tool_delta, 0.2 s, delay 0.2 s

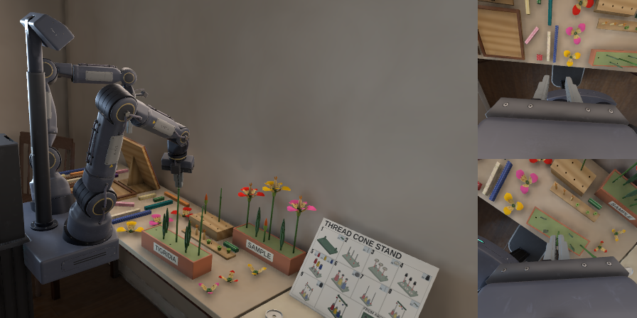R -176 609 1558, 3 95 31, 99 0 -12, 4. L -439 490 1839, -1 100 0, 69 0 -72, 32. Base. Camera 925, 2 30 95, 100 -8 0

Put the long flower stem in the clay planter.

R498500506500500500496 L500500500 B500500500
